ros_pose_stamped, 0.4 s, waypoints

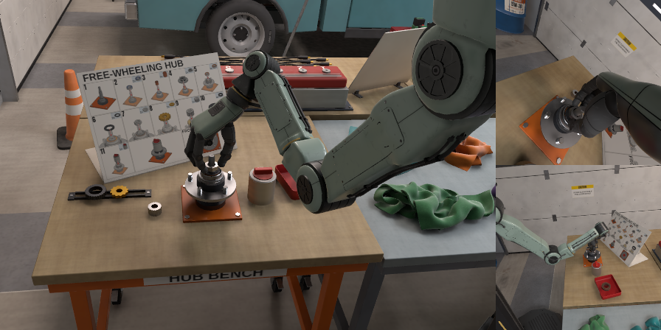R 627 -62 129, 1 0 -100, 34 94 0, 29, tips 20 31 148, 31 80 150, 8 79 150, -13 48 80. Camera -103 557 774, 58 -59 -56, -68 -73 7
pose: {position: {x: 0.6273, y: -0.0618, z: 0.1295}, orientation: {x: 0.174, y: 0.985, z: 0.001, w: 0.003}}
gripper: {position: 0.0288}
thumb: {thumb_x: 0.0197, thumb_y: 0.0315, thumb_z: 0.1483}
index: {index_x: 0.0306, index_y: 0.0800, index_z: 0.1500}
middle: {middle_x: 0.0079, middle_y: 0.0787, middle_z: 0.1499}
ring: {ring_x: -0.0133, ring_y: 0.0482, ring_z: 0.0797}

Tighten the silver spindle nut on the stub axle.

pose: {position: {x: 0.6278, y: -0.0616, z: 0.1287}, orientation: {x: 0.265, y: 0.964, z: -0.002, w: -0.001}}
gripper: {position: 0.0262}
thumb: {thumb_x: 0.0193, thumb_y: 0.0355, thumb_z: 0.1479}
index: {index_x: 0.0306, index_y: 0.0794, index_z: 0.1496}
middle: {middle_x: 0.0079, middle_y: 0.0753, middle_z: 0.1488}
ring: {ring_x: -0.0133, ring_y: 0.0482, ring_z: 0.0788}
